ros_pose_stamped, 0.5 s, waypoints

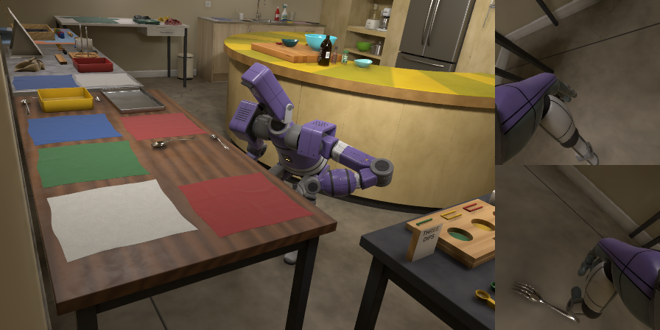R 222 -318 136, 0 0 -100, 98 -21 0, 11, tips 17 28 107, 18 65 108, 6 43 74, -10 40 66. L 393 276 452, -33 0 -94, -94 -8 33, 96, tips 15 12 123, 21 -106 124, 4 -106 125, -13 -107 122. Base. Camera 1752 862 1409, -76 -50 -41, -58 81 8
right_pose: {position: {x: 0.2216, y: -0.3178, z: 0.1356}, orientation: {x: 0.777, y: 0.630, z: 0.001, w: 0.002}}
right_gripper: {position: 0.0114}
right_thumb: {thumb_x: 0.0172, thumb_y: 0.0280, thumb_z: 0.1067}
right_index: {index_x: 0.0177, index_y: 0.0655, index_z: 0.1076}
right_middle: {middle_x: 0.0061, middle_y: 0.0433, middle_z: 0.0742}
right_ring: {ring_x: -0.0101, ring_y: 0.0403, ring_z: 0.0663}
left_pose: {position: {x: 0.3930, y: 0.2756, z: 0.4515}, orientation: {x: 0.726, y: -0.667, z: -0.122, w: 0.115}}
left_gripper: {position: 0.0960}
left_thumb: {thumb_x: 0.0151, thumb_y: 0.0120, thumb_z: 0.1231}
left_index: {index_x: 0.0211, index_y: -0.1057, index_z: 0.1242}
left_middle: {middle_x: 0.0040, middle_y: -0.1062, middle_z: 0.1253}
left_ring: {ring_x: -0.0125, ring_y: -0.1069, ring_z: 0.1216}
base: {forward: 0.0000, left: 0.0000, turn_left: 0.000}

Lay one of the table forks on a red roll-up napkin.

right_pose: {position: {x: 0.2188, y: -0.3156, z: -0.0032}, orientation: {x: 0.777, y: 0.629, z: 0.000, w: 0.002}}
right_gripper: {position: 0.0118}
right_thumb: {thumb_x: 0.0173, thumb_y: 0.0280, thumb_z: 0.1067}
right_index: {index_x: 0.0178, index_y: 0.0657, index_z: 0.1080}
right_middle: {middle_x: 0.0061, middle_y: 0.0432, middle_z: 0.0742}
right_ring: {ring_x: -0.0100, ring_y: 0.0404, ring_z: 0.0663}
left_pose: {position: {x: 0.3930, y: 0.2756, z: 0.4515}, orientation: {x: 0.726, y: -0.667, z: -0.122, w: 0.114}}
base: {forward: 0.0001, left: 0.0000, turn_left: 0.000}
